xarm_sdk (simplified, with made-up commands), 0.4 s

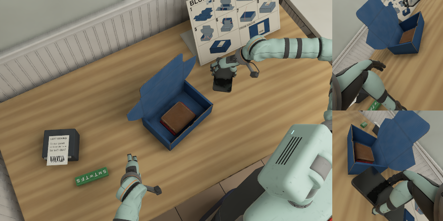R 534 -251 124, -1 0 -100, 77 64 -1, 68, tips 13 0 105, 18 81 107, 3 80 105. L 459 263 128, 0 0 -100, -87 50 0, 81, tips 12 19 99, 18 -97 99, 4 -98 101. Base. Camera 160 362 1323, 31 -26 -91, -67 -74 -2
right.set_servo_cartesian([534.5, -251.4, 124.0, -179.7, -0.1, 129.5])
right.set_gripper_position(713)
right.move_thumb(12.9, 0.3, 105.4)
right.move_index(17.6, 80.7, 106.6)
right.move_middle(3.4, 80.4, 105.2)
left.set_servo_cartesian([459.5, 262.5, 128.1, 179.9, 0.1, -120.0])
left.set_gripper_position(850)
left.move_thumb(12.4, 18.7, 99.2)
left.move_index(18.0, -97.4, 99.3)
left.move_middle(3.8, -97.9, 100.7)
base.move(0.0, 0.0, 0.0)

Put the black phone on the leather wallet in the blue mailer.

right.set_servo_cartesian([542.0, -151.0, 125.3, -180.0, -0.1, 113.4])
right.set_gripper_position(560)
right.move_thumb(13.6, 25.8, 104.9)
right.move_index(17.3, 66.8, 108.2)
right.move_middle(3.5, 69.2, 104.8)
left.set_servo_cartesian([459.5, 263.3, 127.9, 179.9, 0.0, -120.3])
left.move_thumb(12.5, 18.5, 99.2)
left.move_index(18.1, -97.3, 99.3)
left.move_middle(3.8, -97.8, 100.7)
base.move(0.0, -0.1, 0.0)
